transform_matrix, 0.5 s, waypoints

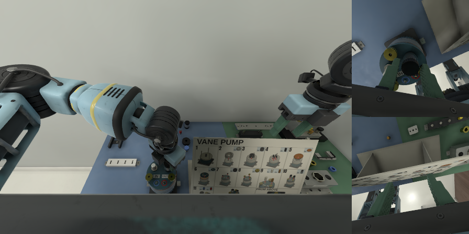R 324 -330 321, 0 0 -100, -1 -100 0, 60. L 289 29 186, 0 0 -100, -66 -75 0, 38. Base. Head 0 46. Camera 94 0 622, 70 0 -72, 0 -100 0
right matrix: 1.000 -0.012 -0.002 0.324 -0.012 -1.000 0.002 -0.330 -0.002 -0.002 -1.000 0.321; gripper: 0.060
left matrix: 0.749 -0.663 0.001 0.289 -0.663 -0.749 0.000 0.029 0.001 -0.001 -1.000 0.186; gripper: 0.038
base: 0.000 0.000 0.000
head: 0.000 0.800

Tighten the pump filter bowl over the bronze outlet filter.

right matrix: 1.000 -0.012 -0.003 0.324 -0.012 -1.000 0.002 -0.330 -0.003 -0.002 -1.000 0.321
left matrix: 0.927 0.375 0.000 0.289 0.375 -0.927 0.002 0.029 0.001 -0.002 -1.000 0.186
